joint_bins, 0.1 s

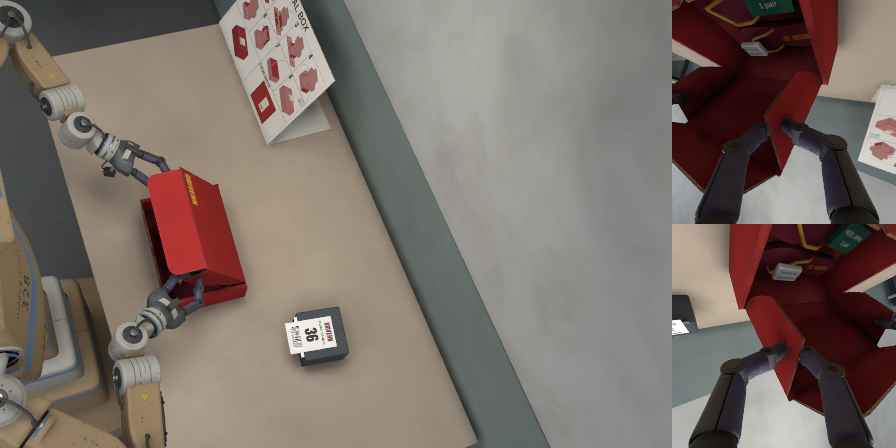R joints 76 48 -99 135 -5 -55 17, 441 -92 190, 75 51 -42, -41 86 31, 0, tips 0 -4 144, 0 9 147. L joints 77 63 -100 135 -4 -40 12, 446 159 191, 74 -52 -42, 43 85 -30, 0, tips 0 4 144, 0 -9 147. Torso joints 469. Base. Camera 284 -568 1760, 29 30 -91, 93 -33 19

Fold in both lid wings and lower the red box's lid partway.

100 124 129 126 181 137 66 1 128 128 128 128 127 126 107 126 127 127 164 131 87 1 128 129 128 128 128 128 128 128 128 128
